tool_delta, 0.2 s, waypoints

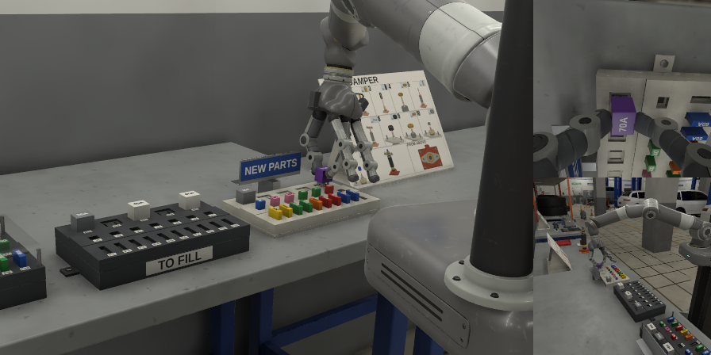R 137 392 1384, -10 98 -16, 63 -6 -77, 17, tips 0 -20 174, 30 110 169, 0 19 177, -30 110 168. Camera 1317, 1 29 96, 100 -4 0

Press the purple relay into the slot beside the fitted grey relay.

R488502472500500500485t500533481i500494503m500451469r500492505
